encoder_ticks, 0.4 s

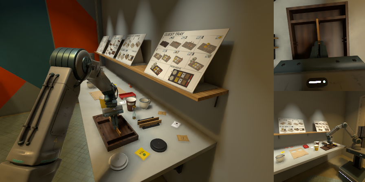R joints 38 36 2 94 -17 71 -30, 412 -324 791, -42 -1 -91, -6 100 1, 4. Torso joints 355. Base. Camera -189 -152 1264, 83 -42 -37, -45 -90 2
2476,2460,2076,3112,1854,2857,1705,4,355,0,0,2048

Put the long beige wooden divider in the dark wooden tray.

2474,2471,2075,3117,1852,2842,1711,0,355,0,0,2048
